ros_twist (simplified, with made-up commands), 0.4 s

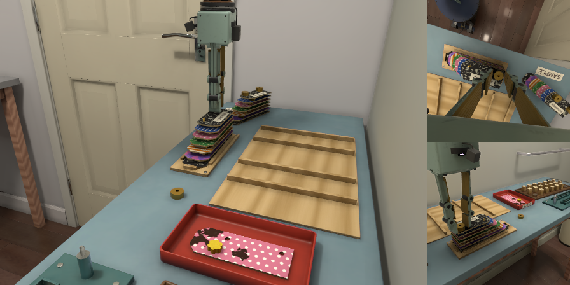R 499 633 1030, 0 0 -100, -16 99 0, 38. Camera 808 -215 1302, -32 86 -41, 94 35 1

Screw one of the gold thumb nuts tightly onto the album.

twist: {linear: {x: 0.000, y: 0.000, z: 0.000}, angular: {x: 0.00, y: 0.00, z: 1.52}}
gripper: {position: 0.038}
